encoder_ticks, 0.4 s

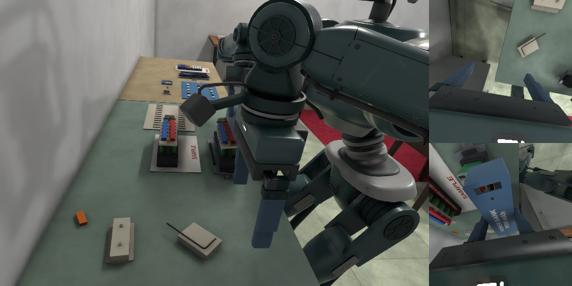R joints 73 43 -66 137 -91 82 2, 293 -52 137, 1 42 -91, -100 0 -1, 54. L joints 112 78 -98 112 -81 101 -145, 381 378 181, 0 0 -100, 0 -100 0, 110. Torso joints 325. Base. Camera 488 665 417, -16 -87 -46, -99 12 11
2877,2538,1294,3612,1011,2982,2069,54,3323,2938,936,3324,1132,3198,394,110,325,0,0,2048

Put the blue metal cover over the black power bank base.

2876,2538,1294,3628,1010,2983,2085,44,3322,2939,936,3324,1131,3198,393,110,325,0,0,2048
